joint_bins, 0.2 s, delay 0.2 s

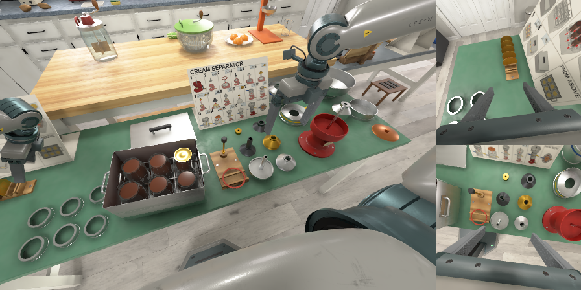R joints -26 124 21 133 -72 63 -127, 421 -363 260, 0 0 -100, 0 -100 0, 128. L joints 98 51 -119 91 -111 92 -48, 623 537 133, -2 58 -82, 100 -1 -4, 82. Torso joints 696. Base. Camera 126 -24 653, 58 -19 -79, -32 -95 0

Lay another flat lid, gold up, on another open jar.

128 128 128 128 128 128 128 255 120 128 125 114 123 117 126 163 128 128 128 128
